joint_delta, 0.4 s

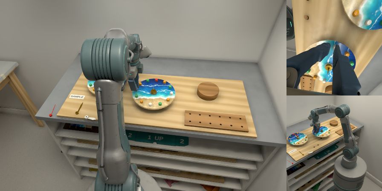R joints -8 17 103 -1 60 98, 525 62 100, -1 -1 -100, 100 0 -1, 13. Torso joints 49. Base. Camera -201 -171 789, 68 19 -71, 21 -98 -5

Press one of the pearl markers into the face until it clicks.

R501501499500500498500 B500500500
